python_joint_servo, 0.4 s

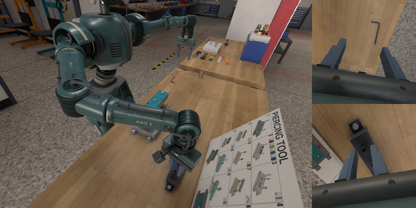R joints 81 41 -86 62 84 -86 -54, 582 -329 71, 0 -1 -100, -97 25 0, 25. L joints 106 82 -92 125 -80 101 -46, 338 346 206, 0 1 -100, -100 -1 0, 65. Torso joints 426. Base. Camera 626 -613 549, -34 72 -61, 88 47 6
right.servo_j([1.418, 0.709, -1.499, 1.076, 1.473, -1.493, -0.947])
right.gripper.move(0.025)
left.servo_j([1.850, 1.430, -1.605, 2.174, -1.402, 1.755, -0.802])
left.gripper.move(0.065)
torso.move(0.426)
base.move(0.000, 0.000, 0.000)

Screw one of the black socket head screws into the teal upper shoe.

right.servo_j([1.415, 0.712, -1.538, 1.080, 1.487, -1.450, -0.949])
left.servo_j([1.850, 1.430, -1.606, 2.175, -1.403, 1.754, -0.800])
